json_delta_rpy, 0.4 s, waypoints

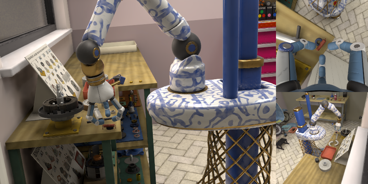R 376 183 836, -15 -18 -97, -1 98 -18, 34, tips 0 -25 132, 21 12 132, -21 13 132. Camera 325 1209 1225, -5 -96 -28, -99 8 -7

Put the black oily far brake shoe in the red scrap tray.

{"arm": {"position": {"x": 82.0, "y": -26.0, "z": 105.6}, "rotation": {"roll": 3.2, "pitch": -5.1, "yaw": -12.1}, "thumb": {"thumb_x": 0.0, "thumb_y": 0.2, "thumb_z": 0.0}, "index": {"index_x": 0.2, "index_y": 0.3, "index_z": -0.3}, "middle": {"middle_x": -0.2, "middle_y": 0.0, "middle_z": -0.1}}}
